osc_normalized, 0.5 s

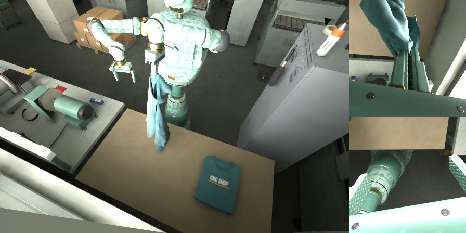R 363 -239 535, 5 4 -100, 21 -98 -3, 110. L 485 57 764, 25 -1 -97, 97 1 25, 3. Base. Camera 1019 372 1283, -55 -21 -81, -38 92 2

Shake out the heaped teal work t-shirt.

[0.090, 0.013, -0.159, 0.236, -0.249, 0.229, -0.87, 0.000, 0.000, 0.000, 0.000, 0.000, 0.000, 1.00, 0.000, 0.000, 0.000]
